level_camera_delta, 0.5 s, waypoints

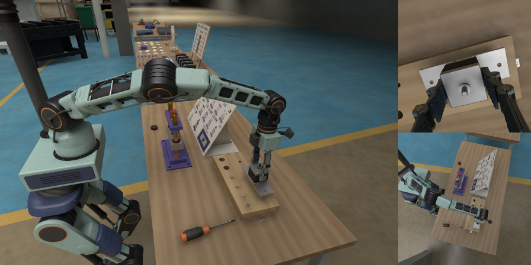R 230 573 648, 0 100 0, 25 0 -97, 55. Base. Camera 699, 0 53 85, 100 0 0

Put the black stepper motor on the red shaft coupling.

R400374578500500500488 B500500500
